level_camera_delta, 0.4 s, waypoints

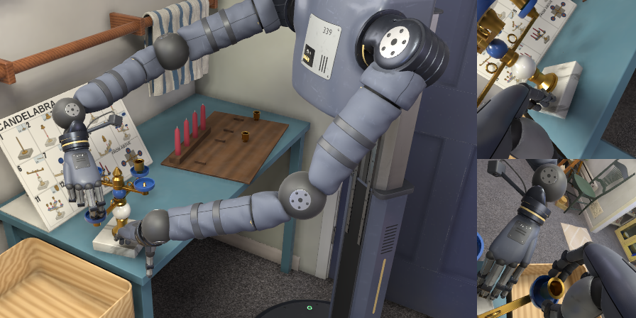R -317 701 997, 0 100 0, 42 0 -91, 32, tips 15 24 124, 24 70 126, 6 71 125, -10 40 66, -21 39 59. L -219 846 998, -16 98 9, 48 16 -86, 96, tips 15 12 123, 21 -106 124, 4 -107 125, -13 -107 122, -28 -104 102. Base. Camera 882, 1 49 87, 100 -3 0

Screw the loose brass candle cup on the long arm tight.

R501499500500471500501t500500500m500501500r500500500l500500500 L500500500500500500499t500500500i500501500m500501501 B500500500
